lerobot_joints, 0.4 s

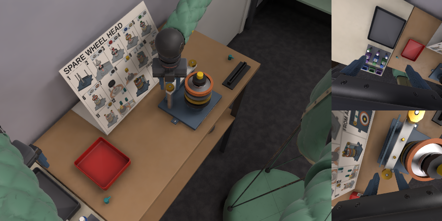R joints 84 25 -95 115 -99 85 154, 610 65 1007, -1 0 -100, -89 -45 1, 42. L joints -30 118 19 101 111 -72 20, 709 593 1185, 0 0 -100, 0 -100 0, 110. Torso joints 780. Camera 298 659 1903, 26 -47 -84, -88 -47 -1
{"right_j1.pos": 83.5, "right_j2.pos": 25.0, "right_j3.pos": -95.4, "right_j4.pos": 115.3, "right_j5.pos": -98.9, "right_j6.pos": 84.9, "right_j7.pos": 154.2, "right_grip.pos": 38, "left_j1.pos": -30.3, "left_j2.pos": 117.5, "left_j3.pos": 19.3, "left_j4.pos": 101.0, "left_j5.pos": 111.1, "left_j6.pos": -72.4, "left_j7.pos": 19.6, "left_grip.pos": 100, "t1.pos": 779.9}

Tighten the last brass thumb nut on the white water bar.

{"right_j1.pos": 85.7, "right_j2.pos": 24.6, "right_j3.pos": -97.5, "right_j4.pos": 115.3, "right_j5.pos": -97.8, "right_j6.pos": 83.2, "right_j7.pos": 107.9, "right_grip.pos": 38, "left_j1.pos": -30.2, "left_j2.pos": 117.5, "left_j3.pos": 19.3, "left_j4.pos": 101.0, "left_j5.pos": 111.2, "left_j6.pos": -72.6, "left_j7.pos": 19.5, "left_grip.pos": 100, "t1.pos": 778.0}
